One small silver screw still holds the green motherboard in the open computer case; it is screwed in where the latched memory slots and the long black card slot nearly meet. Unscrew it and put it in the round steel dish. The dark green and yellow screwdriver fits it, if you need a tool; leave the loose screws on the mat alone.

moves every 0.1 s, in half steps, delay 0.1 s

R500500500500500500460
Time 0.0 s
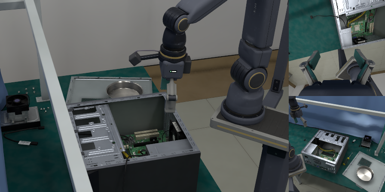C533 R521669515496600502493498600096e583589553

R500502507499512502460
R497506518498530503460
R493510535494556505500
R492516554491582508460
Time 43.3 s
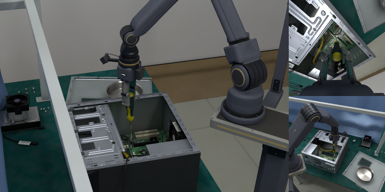C533 R495712581500600500556500583025e550606592

R506502502502546501500
R503502502500524500500
hold
hold
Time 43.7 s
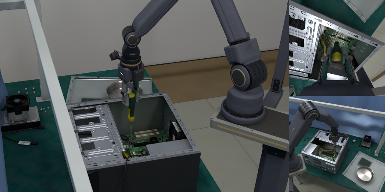C533 R496713582500600500577500563025e550604589

hold
R497500500
hold
R499502502
R500506500
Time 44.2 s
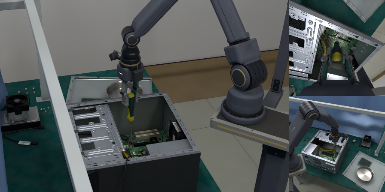C533 R496713582500600500577500563025e549604589

R500508500
R500506500
hold
hold
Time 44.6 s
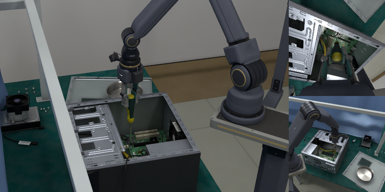C533 R495714582500600500577500564025e549605589

hold
R500498500
R500496500
R500494500
R500492500
R500490500
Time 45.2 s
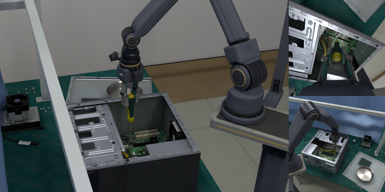C533 R496713582500600500577500564025e549605589

R500490500
R500490500
hold
R500498500
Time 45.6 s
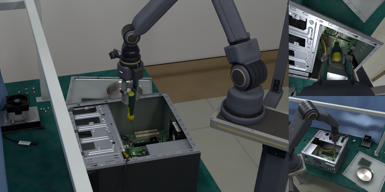C533 R496711582500600500577500564025e550604589

hold
hold
R500490500
R500478500500504500500
R502460501500518500500
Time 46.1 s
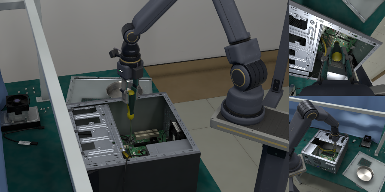C533 R496709582500600500578500563025e552603588

R504442501500538500500
R507424500500564500500
R510410503500586500500
R510404503498594499500
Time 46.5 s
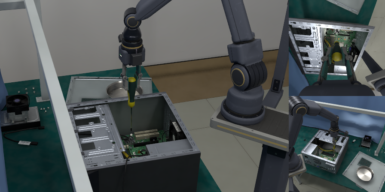C533 R497695583499600500595501530025e557598581

R510404500498596499500
R507404500501596498500
R506408509501596498500
R511430536500596503500
